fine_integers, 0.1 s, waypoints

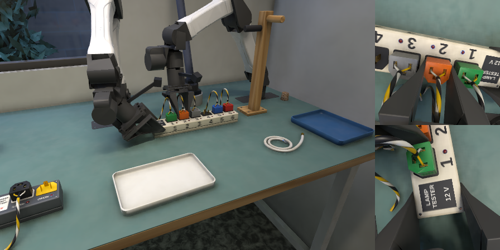R 208 -199 831, 1 60 -80, 100 -2 0, 60. L 203 -115 853, 23 -2 -97, -1 -100 2, 32. Camera 847 -369 1156, -83 34 -45, 39 92 -1
20821,-19934,83146,-18694,-18357,-6192,5980,20312,-11524,85336,30974,-187,3634,3154

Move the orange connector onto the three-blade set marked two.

20815,-19956,83164,-18662,-18413,-6227,4960,20282,-11541,85427,30849,-189,3686,2124
